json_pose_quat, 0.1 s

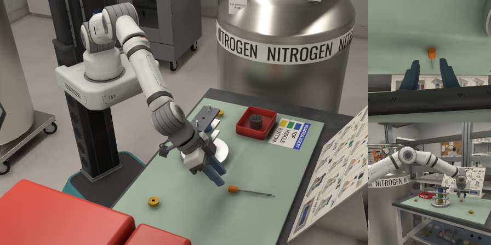R 837 -103 69, 45 38 -81, -63 77 1, 34. Base. Camera 1519 -741 900, -65 50 -57, 64 77 -5
{"arm": {"position": [0.837, -0.103, 0.069], "rotation": [0.291, -0.319, 0.896, 0.108], "gripper": 0.034}, "base": [0.000, 0.000, 0.000]}

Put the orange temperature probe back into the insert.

{"arm": {"position": [0.840, -0.097, 0.063], "rotation": [0.291, -0.315, 0.897, 0.107]}, "base": [0.000, 0.000, -0.001]}
